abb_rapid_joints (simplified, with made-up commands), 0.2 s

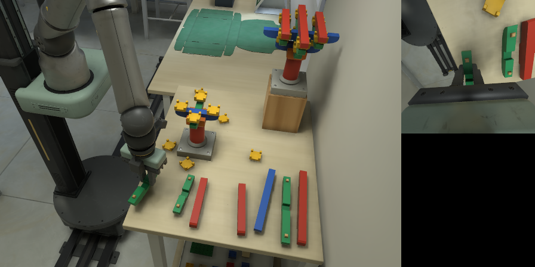R joints 25 39 -16 112 20 32 47, 413 -297 798, 0 0 -100, 98 -22 0, 19. Torso joints 486. Base. Camera 663 -810 1524, -14 70 -70, 98 20 1
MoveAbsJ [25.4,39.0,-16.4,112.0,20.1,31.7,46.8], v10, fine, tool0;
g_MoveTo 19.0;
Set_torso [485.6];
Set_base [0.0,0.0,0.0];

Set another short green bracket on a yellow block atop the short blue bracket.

MoveAbsJ [20.1,32.9,-19.8,113.5,17.3,36.2,51.0], v300, fine, tool0;
g_MoveTo 0.5;
